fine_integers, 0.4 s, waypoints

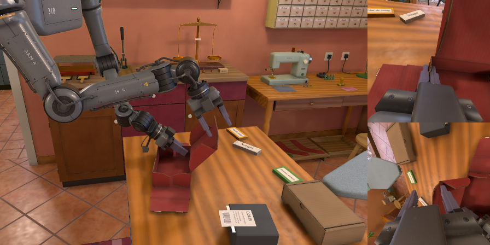R 598 -64 234, 50 4 -87, -83 -29 -48, 60. L 469 106 33, 81 5 -59, 7 -100 1, 6. Base. Camera 596 -900 624, -12 90 -42, 99 14 2
59825,-6440,23441,-22125,16293,-5520,6022,46858,10596,3255,-27779,-1031,-14205,633,0,0,0

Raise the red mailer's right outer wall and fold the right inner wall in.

56602,-11498,22917,-23868,12654,-6822,603,46403,10922,2354,-27603,-959,-14321,407,14,-9,-3
